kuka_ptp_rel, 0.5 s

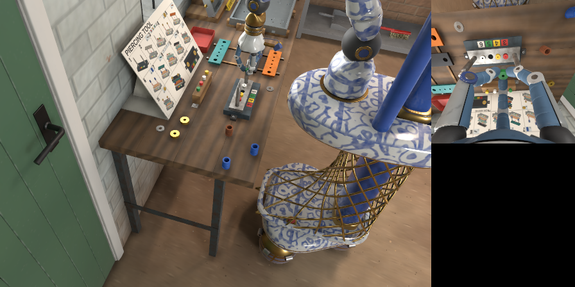R joints -10 16 -13 132 8 33 -65, 390 -7 943, 0 1 -100, 56 83 1, 12, tips 0 -14 147, 12 7 147, -12 6 146. Torso joints 572. Base. Camera 230 1047 1745, 16 -64 -75, -96 -29 5

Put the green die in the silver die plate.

PTP_REL {A1 13.06, A2 15.00, A3 6.34, A4 -2.40, A5 6.17, A6 -12.80, A7 -16.59}
GRIP(0.0)
SET_middle({middle_x -0.4, middle_y 1.4, middle_z 0.2})
